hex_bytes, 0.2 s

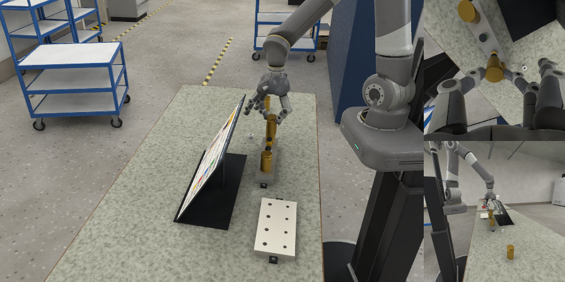R 214 660 1208, 0 100 0, -72 0 70, 33, tips 0 -29 175, 30 98 175, 0 27 178, -30 98 176. Base. Camera 854, -1 54 84, 100 2 0

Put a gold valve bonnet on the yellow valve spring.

8497EF87C800800800E1A800800800800800800800800800800800800800800800
